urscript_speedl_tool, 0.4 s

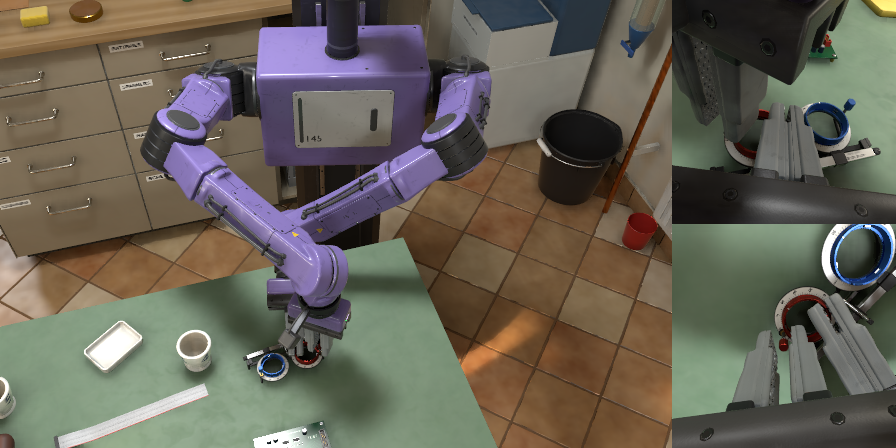R -29 1081 663, -1 100 -1, -94 0 35, 15. L -72 1091 660, 4 41 -91, -100 -1 -5, 3. Base. Camera 1129, 0 75 66, 100 0 0

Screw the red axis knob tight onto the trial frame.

speedl(in_tool([0.000, 0.001, 0.000, 0.00, 0.00, -2.09]), a=5) # right
rq_move(214) # right
speedl(in_tool([0.000, 0.000, 0.000, 0.00, 0.00, 0.00]), a=5) # left
rq_move(254) # left
set_base([0.000, 0.000, 0.000])
